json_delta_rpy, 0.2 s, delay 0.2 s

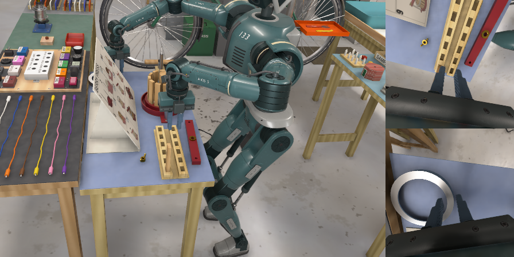R 564 -340 45, 0 0 -100, -95 -32 0, 28. L 397 278 165, 0 -1 -100, -100 -6 0, 21. Base. Camera 598 1236 872, -22 -78 -59, -98 20 9

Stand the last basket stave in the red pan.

{"left": {"position": {"x": 6.9, "y": 16.9, "z": -6.6}, "rotation": {"roll": 0.1, "pitch": 0.2, "yaw": -1.0}}}
